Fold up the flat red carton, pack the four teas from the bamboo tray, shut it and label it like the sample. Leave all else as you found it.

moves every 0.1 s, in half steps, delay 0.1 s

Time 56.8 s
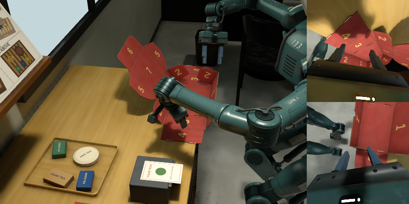C534 R554684587495587451402486484054e612645667 L514693508520584550447466578073e564648436

R463488478516470510500 L448496511518474481500
R461494477516470510500 L447498512518474481500
R461494477516470510500 L448498514515474481500
R461494477516470510500e451476453 L451496514515474481500
R460494478516470510500 L449496512518472481500e479508533
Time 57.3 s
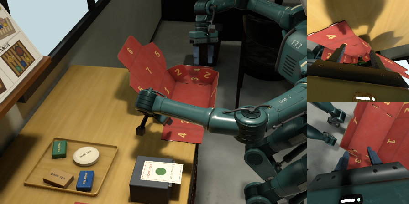C534 R544681581500594465413483455054e596641656 L499692512521571567424468557073e558652444

R461500477516470510500 L448498511517472480500
R464512480517470511500 L448496514515474481500
R470526482517470511500 L449498515517474483500
R477534486516470510500 L449498518518472481500
R483540489516470510500 L454506522517472480500
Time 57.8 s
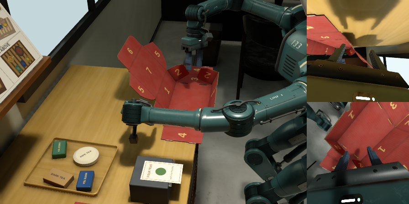C534 R535684576500598479431485429054e585637644 L485691515513556582408477531073e552655455

R484542493516468510500 L460514531515474481500
R487542493516468510500 L472522535515474481500
R489544492516470510500 L485528539517472480500
R487544490516470510500 L499534538518472481500
R486542492516470510500 L509532534515476484500
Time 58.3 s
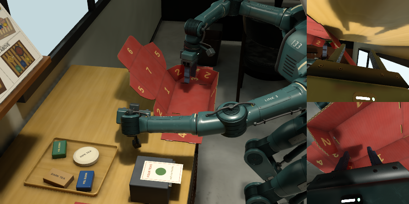C534 R531695573495600494456492411054e580640637 L478697524500541591400493503073e551662463

R487542493516470510500 L509520520510484490500
R489540495513472510500
R493534496509482505500 L501500501
R497528500
R499524499
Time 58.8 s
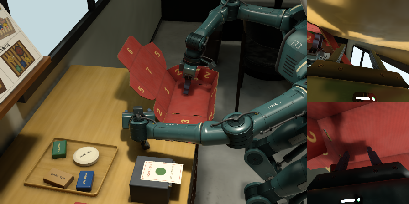C534 R528706572488599503477500403054e577643632 L479700528494536593400500493073e554667456

R500522500
R500518500
hold
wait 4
L497502500
L494502500
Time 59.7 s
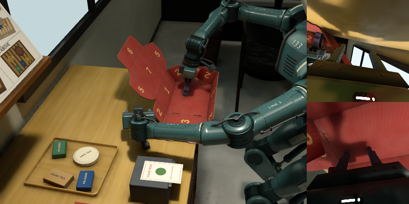C534 R528708572488599503477500403054e577644631 L480700528494536593400499494073e554668456

hold
hold
hold
R500518500 L524502492500510500503
R500520500 L549502486500520500500
